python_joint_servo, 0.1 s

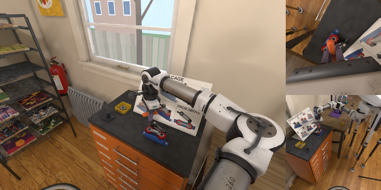R joints 63 102 -85 99 -78 93 -63, 739 -113 144, 1 0 -100, 99 17 1, 15. Torso joints 686. Base. Head -8 33. Camera 258 -12 593, 83 -12 -55, -14 -99 0
arm.servo_j([1.105, 1.779, -1.480, 1.727, -1.358, 1.622, -1.103])
arm.gripper.move(0.015)
torso.move(0.686)
base.move(0.000, 0.000, 0.000)
head.move(-0.138, 0.577)

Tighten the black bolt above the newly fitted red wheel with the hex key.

arm.servo_j([1.108, 1.811, -1.513, 1.725, -1.328, 1.583, -0.573])
arm.gripper.move(0.000)
